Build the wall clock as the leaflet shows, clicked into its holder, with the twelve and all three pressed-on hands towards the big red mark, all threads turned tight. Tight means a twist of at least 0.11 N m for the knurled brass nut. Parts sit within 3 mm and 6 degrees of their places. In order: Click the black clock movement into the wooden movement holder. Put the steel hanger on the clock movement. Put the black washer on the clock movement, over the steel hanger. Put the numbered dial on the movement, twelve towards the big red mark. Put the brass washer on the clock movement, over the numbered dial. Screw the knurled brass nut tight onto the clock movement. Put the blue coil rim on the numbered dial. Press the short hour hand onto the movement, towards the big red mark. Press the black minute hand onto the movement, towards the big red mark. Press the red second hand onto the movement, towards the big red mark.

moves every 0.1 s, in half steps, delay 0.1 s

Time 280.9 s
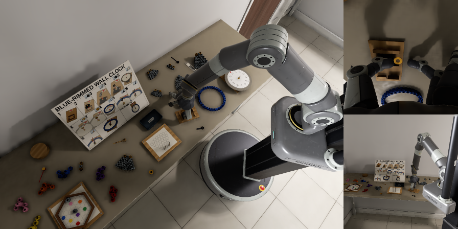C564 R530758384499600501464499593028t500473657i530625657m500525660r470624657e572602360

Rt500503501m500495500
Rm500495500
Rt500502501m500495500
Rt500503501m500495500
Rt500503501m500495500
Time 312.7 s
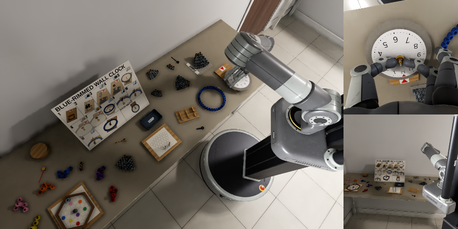C564 R622747440492600496413492451013t500479658i530594676m500516661r470594677e568628382

R500500500500498500500
R500500500500492500500t500503499m500496498
R500500497497476500500t500499500m500501500
R500500497498438499500t500498500m500502500
R498502499500404500500t500497500m500504500
R498500499500388500500t500497500
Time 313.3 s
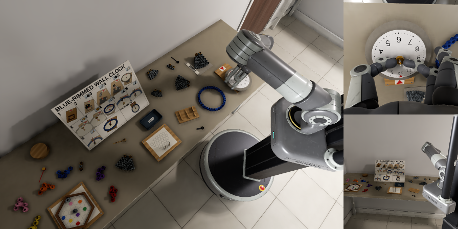C564 R622747440495600493435492425016t500478658i530594676m500517661r470594677e570623384

R500500500500384500500
R502500501500384500500
R500498500500386500500t500501500i500514493m500501500r500514493
R500498500500386500500i500520489r500519489
R500500500500386500500i500522487r500522486
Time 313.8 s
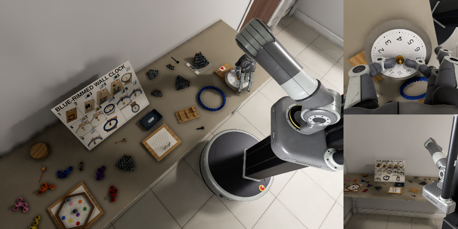C564 R622747440504600492548491413020t500476658i530605671m500520661r470605671e576613385

R500500500500386500500i500516489r500515489
R500498500500384500500i500511491r500512491
R500498500500384500500r500507494
R500500500500386500500i500504496r500504496
R500500500500388500500r500501499
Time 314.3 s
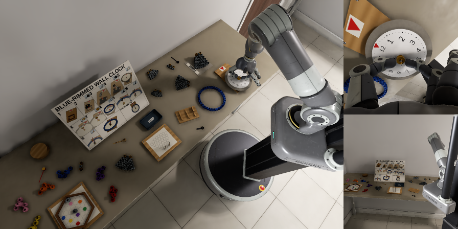C564 R623747440509600500599491505020t500477658i530623658m500520661r470621660e587600387

R500500500500390500500r500505496
R501500498500390500500r500505496
R501498498500388500500i500501500
R500498500500386500500
R500498500500386500500
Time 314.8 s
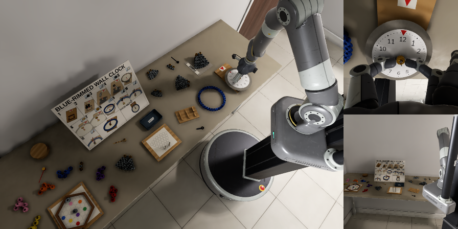C564 R622747440505600507551491585020t500477658i530625657m500520661r470624658e608588395

R500500500499386502500
R500500500499386502500
R502500501499386502500
R500500500499386502500
R500500500500386500500
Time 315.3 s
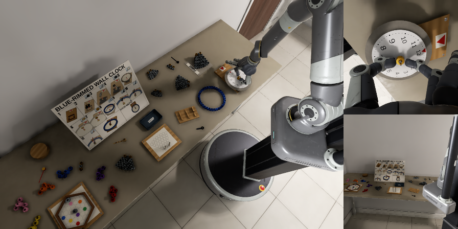C564 R622747440496600507446492584020t500477658i530625657m500520661r470623658e631585403

R500500500500386500500
R500500500499386502500
R503500500499386502500
R503500500500386500500
R501500498498386499500
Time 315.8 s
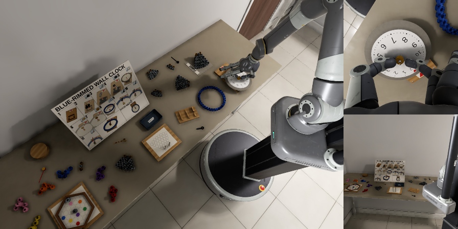C564 R622747440491600499401491489020t500477658i530625657m500520661r470623658e645586408

R498500499498386499500
R500500500500390500500
R502500501500414500500
R500500500500442500500
R498500499500470500500
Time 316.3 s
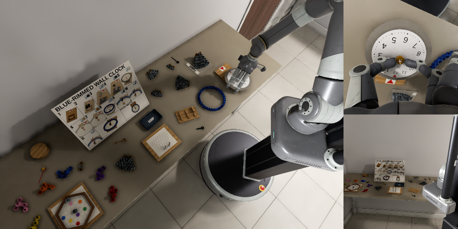C564 R622747440496600492457491410020t500477658i530625657m500520661r470623658e652589411

hold
hold
R500500500500512500500t500504500m500496500
R500500500500526500500t500505500m500494500
R500500500500560500500t500505500
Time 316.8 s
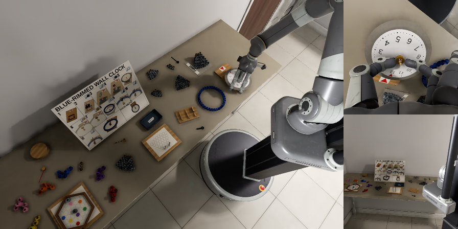C564 R622747440496600492455491411017t500478658i530625657m500519661r470623658e652589411

R501500498500594500500t500499500m500494500e473488489
R500502497500608500500t500501498i500499501m500496497r500501499
R500502497500610500500t500505496i500496503m500490494r500498502
R500502500500610500500t500510494i500493506m500486491r500494505
R500500500500610500500i500493506m500485491r500491507
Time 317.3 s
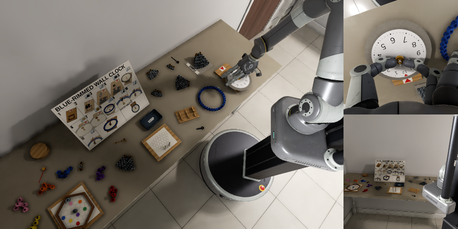C564 R622747440492600498402491482014t500479658i530622659m500516661r470622660e643586408

R501500498500610500500t500511495i500492506m500484491r500491507
R501500498500610500500i500492506r500494505
R501500498500610500500i500492506r500497502
R498500499500610500500i500492505
R498500499500610500500i500492505r500498501
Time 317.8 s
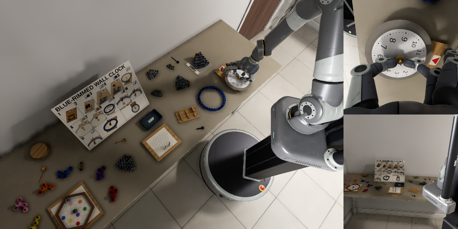C564 R622747441495600507437491577014t500479658i530611668m500516661r470609670e630585403

R498502499500608500500r500497502
R498502499500608500500i500494504r500497502e415512472
R498502499500610500500i500494503r500497502
R498502499500610500500
R498502499500608500500i500499500
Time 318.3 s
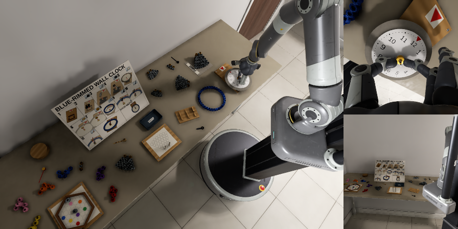C564 R623747441503600508537492592014t500479658i530600674m500516661r470605672e608588396

R498502499500608497500i500498501
R498502499500610497500i500497501
R498502499500610500500
R498502499500610500500
R498502499500610500500i500498501m500483490
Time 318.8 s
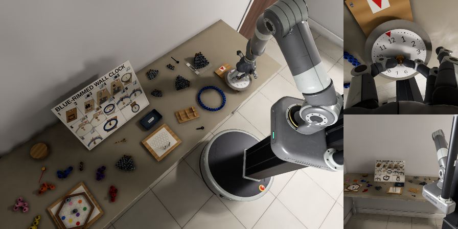C564 R623747440508600501599492512013t500479658i530596676m500516661r470605672e586601387

R498502499500608500500
R500502500498608499500
R500502500498610499500
R500502500500610500500
R500502500500610500500
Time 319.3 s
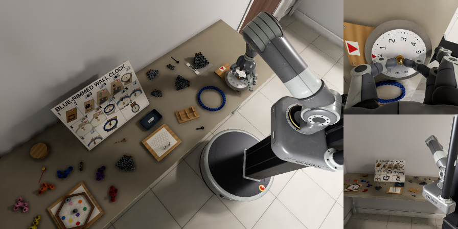C564 R623747440505600493559491420013t500480658i530595676m500516661r470605672e576614385

R498502499500610500500
R498502499498606499500
R500502500498584499500
R500502500500558500500
R498502499500546500500
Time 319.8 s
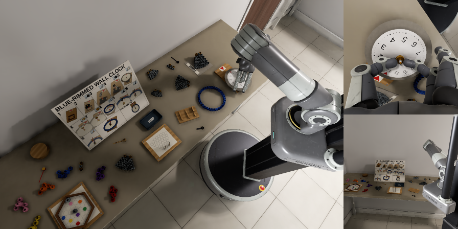C564 R622747440497600492468491406014t500479658i530595676m500516661r470605672e571622384

R501502498500544500500
R502502497500546500500
R502502497500546500500
R501502498498544499500
R501502498498546499500
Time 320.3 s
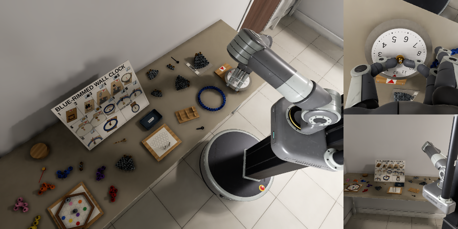C564 R622747440494600494435492425014t500479658i530595676m500516661r470605672e569626383

R500502497499546502500
R501502496499542502500
R501502496500526500500
hold
hold
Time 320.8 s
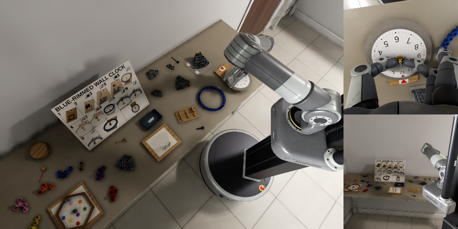C564 R622747440492600496414491451013t500479658i530595676m500516661r470605672e567629382

R500500500500500500500
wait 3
Rt500509496m500486492
Rt500504498m500494497
Rt500499500m500501500
Rt500498500m500502500
Rt500497500m500503500
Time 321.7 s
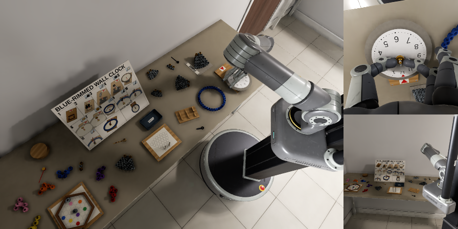C564 R622747440492600496414492450015t500478658i530595676m500517661r470605672e567629382

hold
Rt500499500i500509496m500502500r500506496
Rt500501499i500517491m500501499r500510493
Ri500522486r500510493
Rt500502500i500518487r500510492
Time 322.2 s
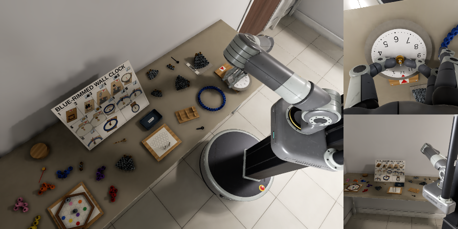C564 R622747440493600496413492451018t500477658i530610669m500519660r470613667e567629382

Ri500512490r500510492
Ri500508493r500509492
Ri500505496
Rt500498500m500503500
Rt500495500m500505500
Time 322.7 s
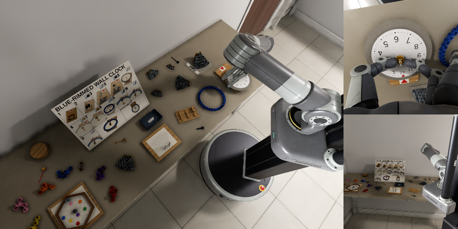C564 R622747440493600496413492451018t500479658i530624657m500520660r470624658e567629382

R500498497r500501499
R500494497
R500490500
R500482500
R500472500501500496500
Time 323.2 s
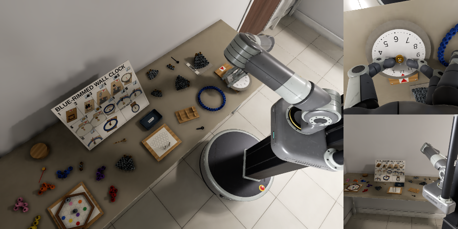C564 R622745440493600496413492451026t500474658i530624657m500524660r470624657e568627381

R498464499505500491500
R497464498507500488500
R498476499505500491500
hold
hold
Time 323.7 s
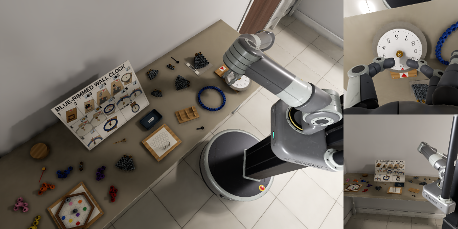C564 R622738440500600500413500450027t500474658i530624657m500524660r470624657e565625372

hold
R498486483500492500500t500501500m500499500
R497474465500482500500
R490478434500466500500
R481488407500448500500m500499500
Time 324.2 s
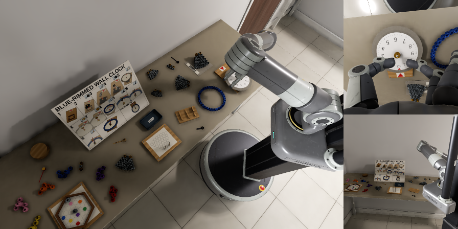C564 R620734429500600500425500434025t500475658i530624657m500523660r470624657e564619365

R468496394500434500500
R458498391500426500500
R446500397500424500500
R434500406498424499500
R422502414498424499500
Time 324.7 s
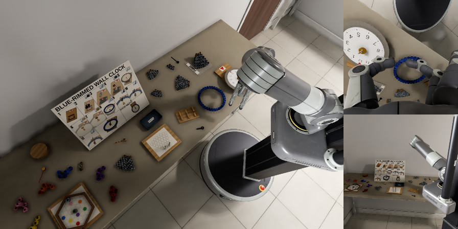C564 R608733404500600501479501402024t500475658i530624657m500523660r470624657e567606335

R412504424498424499500
R409512437499432502500
R417522451499444502500
R444532471499460502500
R471534488499476502500
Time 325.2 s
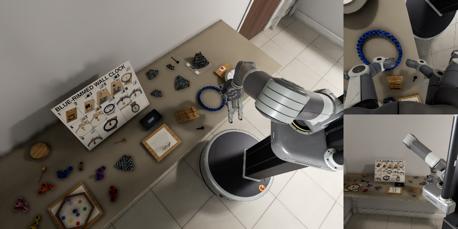C564 R586739388500600500539500408024t500475658i530624657m500523660r470624657e572604315

R491522498499490502500
hold
R501500498500500500500
hold
hold
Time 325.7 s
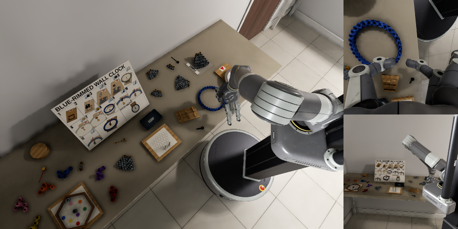C564 R585741388500600500542500409024t500475658i530624657m500523660r470624657e571606315

R500516503
R500532503
R499546502
R500552500
R501546498
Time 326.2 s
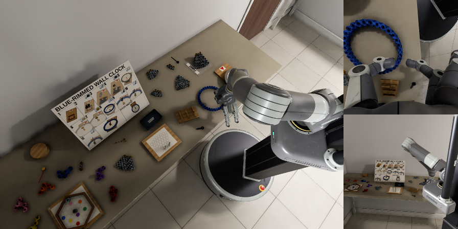C564 R585751388500600500542500409024t500475658i530624657m500523660r470624657e565614318

R500536500
R500528500
R502520501
R500510500
hold
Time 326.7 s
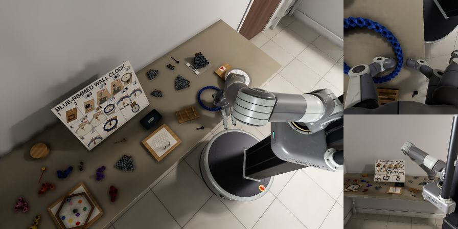C564 R585758388500600500542500409024t500475658i530624657m500523660r470624657e562621320

hold
R500500500t500504500m500496500
R500502500t500505500m500495500
Rm500495500
Rt500504500m500495500
Rt500503500m500495500
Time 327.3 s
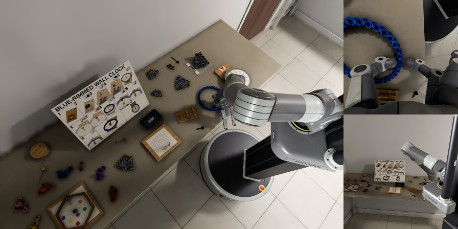C564 R585758388500600500542500409015t500479658i530624657m500518660r470624657e562621320

Rt500503500m500495500
Rt500499499m500499499
Rt500501498i500498502m500496497r500498502
Rt500504497i500493506m500492495r500495505
Rt500506496i500493506m500489494r500493506
Rt500506497i500492506r500492506
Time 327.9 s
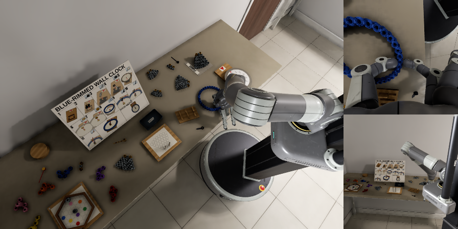C564 R585758388500600500542500409010t500481657i530621661m500514659r470622659e562621320

Rt500507497i500492506r500492506
Ri500492506m500490496r500492506
R500488500i500492505r500492505
R502472501i500492505m500490495r500492505
R504448505i500492505r500492505
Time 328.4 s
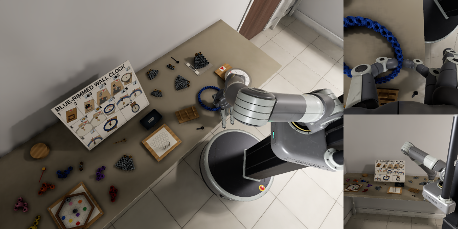C564 R585756388500600500542500409009t500481657i530608669m500513659r470609669e563618319

R508428516500504500500i500492505r500492505
R519418540500510500500r500492505
R534418564500516500500
R553436582498520499500
R570460590498522499500
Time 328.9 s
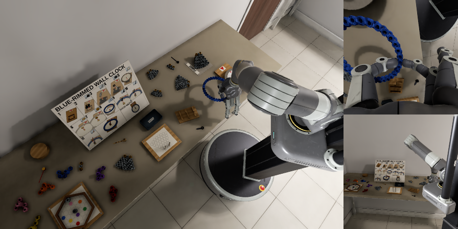C564 R591736398499600500534500406009t500481657i530600675m500513659r470599675e570602328

R586482585500524500500
R599494572500522500500
R602502551501520498500
R596508536501518498500
R568518520503512500500
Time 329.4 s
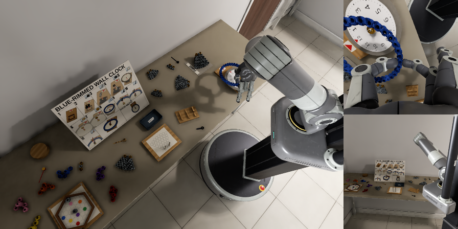C564 R616733418500600499514499401009t500481657i530599675m500513659r470598675e571603357

R538524509503506500500
R516518502501504498500
R506508499
hold
hold
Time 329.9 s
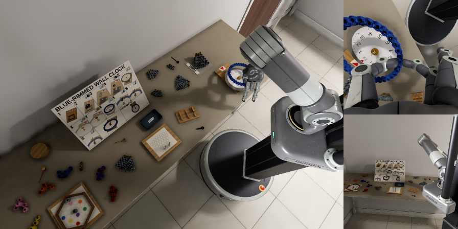C564 R624737420500600500508500400009t500481657i530599675m500513659r470598675e571606364

hold
R497518500506500499500
R497538500510500500500
R498546499510500500500
R501542498
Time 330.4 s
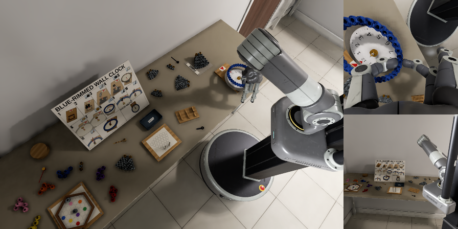C564 R624743420500600504508504400009t500481657i530599675m500513659r470598675e568611365

R501530498
R500520500
R500510500
hold
hold
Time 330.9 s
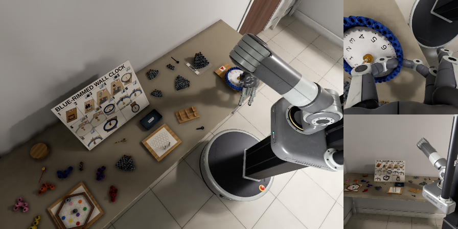C564 R624749420500600506508506401009t500481657i530599675m500513659r470598675e566616367

R500498500t500505498m500492497
R500496500t500502499m500497499
R500492500t500499500m500501500
R500486500t500498500m500502500
R500474500497500500500t500497500m500503500
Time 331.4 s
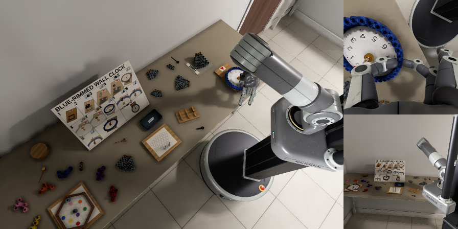C564 R624747420500600506508506401012t500480658i530599675m500515660r470598675e567614366

R500464500496500499500t500496499m500504499
R499460502493500499500t500494500i500512492m500509500r500513492
R500462500493500499500i500515491r500519488
R502478501494500501500i500516490r500520487
R502494501t500499500i500514490r500514490
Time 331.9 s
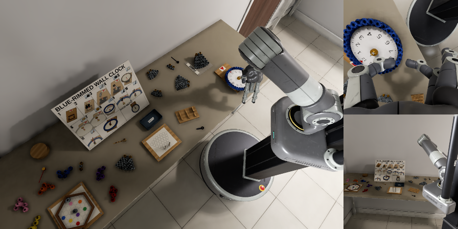C564 R624738419500600500509500400026t500474658i530614666m500523660r470615665e571606364

Ri500507494r500509493
Ri500505496r500505495
R496500499t500501500i500506494r500503497
R479500494500498500500t500504499i500505495m500495498r500500499
R459502488500496500500t500502500i500505495m500498500r500502499
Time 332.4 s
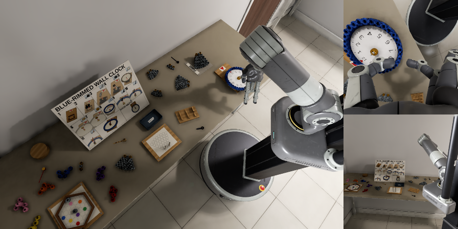C564 R622738419500600500509500400025t500475657i530620661m500523660r470623658e570606363

R433504476500492500500t500504499i500503497m500494498r500499501
R413506465500486500500t500500501i500506495m500500501r500502499
R402506457500484500500t500502499i500504496m500495498r500498502
R398506449500482500500t500499501i500505496m500502501r500501499
R400506440500482500500i500504496
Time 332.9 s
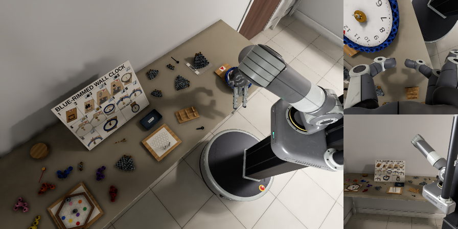C564 R598740409500600500522500402018t500477657i530620661m500519658r470623658e567607340

R403506432500480500500
R411508426500480500500
R416508419499480502500i500505496
R422506414499480502500
R427506408499480502500i500503497
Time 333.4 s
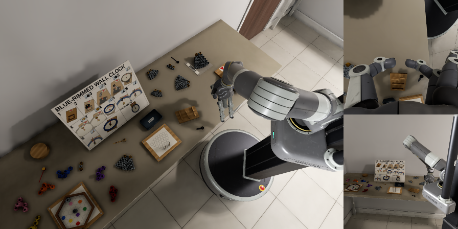C564 R574742388500600500539500408022t500476658i530624657m500521660r470625657e571607314

R435506401499480502500
R442506402500482500500
R452506405500484500500
R462508412499486502500
R473510434499492502500
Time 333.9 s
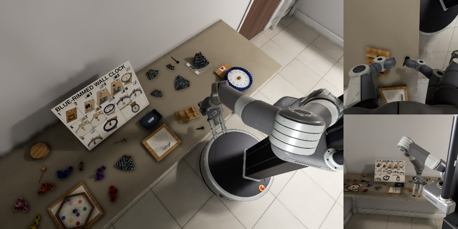C564 R559743361500600500554500416022t500476658i530625657m500521660r470625657e581607292

R485510458500494500500
R493506479
hold
hold
hold
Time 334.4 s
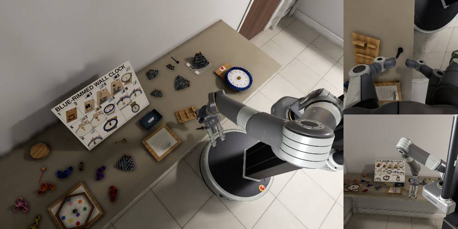C564 R557745356500600501556500417022t500476658i530625657m500521660r470625657e583608288

R505520504
R509540505e476532504
R508548503499500502500e474538505
R506546502e475536506
R503536502
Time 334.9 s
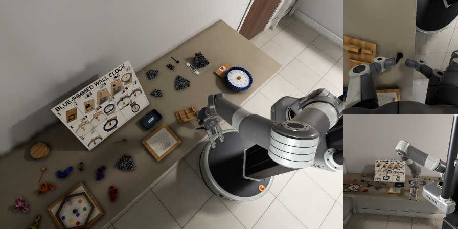C564 R558755356500600500556500417022t500476658i530625657m500521660r470625657e578615289

R500524500
R498512499
R500504500
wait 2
R500502500t500505500m500496501
hold
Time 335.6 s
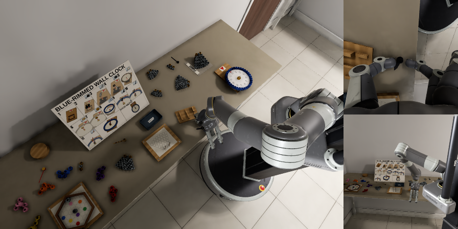C564 R558758356500600500556500417022t500476658i530625657m500521660r470625657e576618289

R500502500t500505500m500495500
Rt500504500m500495500
Rt500503500m500495500
Rt500503500m500495500
Rt500500499i500499501m500498498r500499501
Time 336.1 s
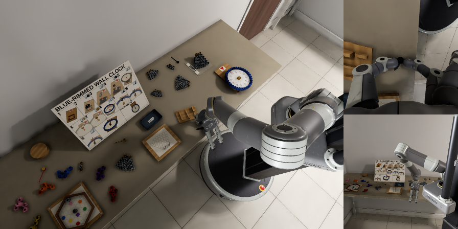C564 R558758356500600500556500417010t500482658i530625657m500515661r470625657e576618289

Rt500501498i500494505m500495497r500494505
Ri500493506r500493506
Rt500503498i500493506m500495498r500492506
Ri500492506r500492506
Rt500504498i500492506m500495498r500492506
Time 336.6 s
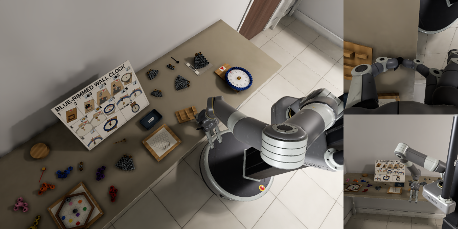C564 R558758356500600500556500417009t500481658i530618663m500514660r470617663e576618289

R500498500i500492506r500492505
R502486501i500492505r500492505
R502470501i500492505r500492505
R504446505500502500500i500492504r500492505
R509424515500506500500i500492504r500492505
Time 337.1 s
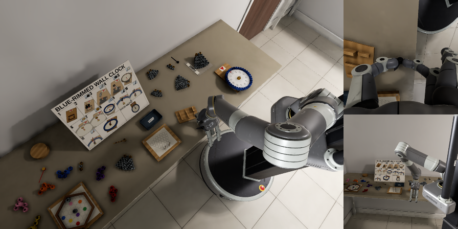C564 R559754356500600500556500417009t500481658i530606671m500514660r470605671e579612290

R525414537498514499500i500493503r500493504
R541418562498524499500i500493503
R553440585501530498500
R563464595501532498500
R567482600498534499500
